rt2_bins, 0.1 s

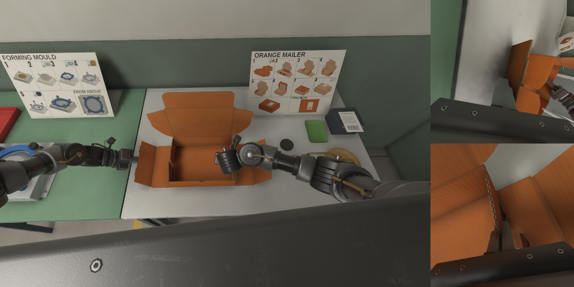R 468 -112 26, 46 -13 -88, -27 -96 0, 2. L 502 256 27, 14 -72 -68, -7 -69 72, 0. Base. Head -7 60. Camera 113 -7 791, 50 -6 -87, -12 -99 0

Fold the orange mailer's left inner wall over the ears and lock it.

0 128 128 128 128 128 128 255 127 125 132 119 129 127 162 128 128 128 128 128
